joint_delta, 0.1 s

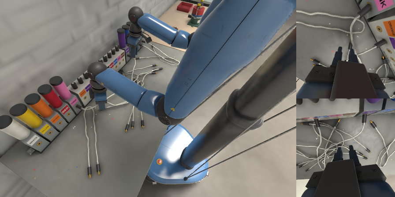R joints -9 8 99 0 -103 1, 496 -152 995, 8 0 -100, 14 -99 1, 24. L joints -5 2 93 -6 -89 49, 468 208 914, 10 10 -99, 70 -71 0, 24. Torso joints 845. Base. Camera 99 460 1507, 25 -55 -80, -88 -47 5

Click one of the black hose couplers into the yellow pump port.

R500501498500501500500 L498508447500543509500 B500500500
